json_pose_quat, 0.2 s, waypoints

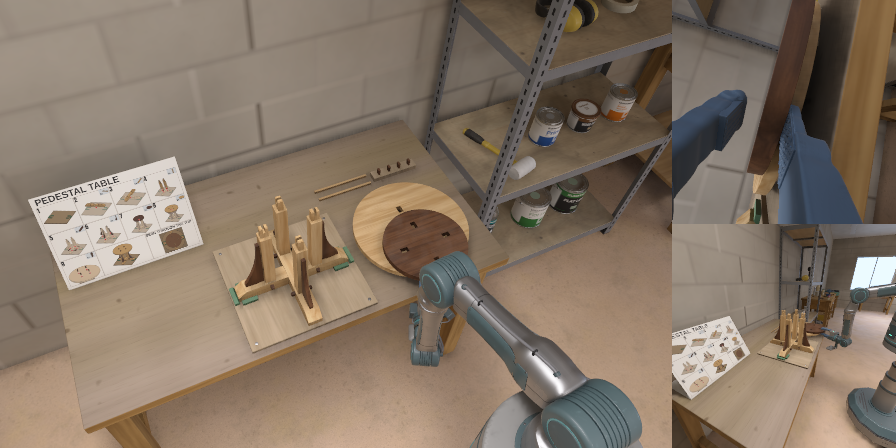R 644 -116 777, 85 -53 -3, -3 2 -100, 36. Base. Camera -60 577 2247, 54 -29 -79, -45 -89 2
{"arm": {"position": [0.644, -0.116, 0.777], "rotation": [0.336, -0.348, 0.628, -0.610], "gripper": 0.036}, "base": [0.000, 0.000, 0.000]}

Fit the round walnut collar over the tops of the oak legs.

{"arm": {"gripper": 0.010}}
